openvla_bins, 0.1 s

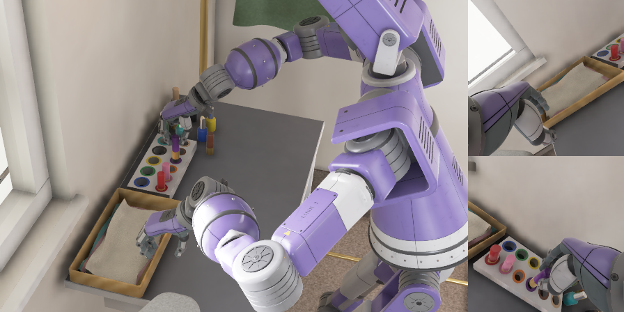R -154 -42 1918, -4 78 63, -97 -19 17, 12, tips 15 32 124, 24 60 125, 6 60 125, -10 43 56. L -149 203 1584, -5 77 63, 97 19 -16, 42, tips 15 -18 124, 21 -75 125, 4 -75 125, -12 -76 122. Base. Camera 1281, 4 -78 -63

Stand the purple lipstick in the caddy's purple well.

128 129 129 128 128 128 0 128 128 128 128 128 128 128 128 128 128 128 128 128 128 128 128 128 128 111 128 128 128 128 128 128 128 128 128 128 128 128 128 128 128
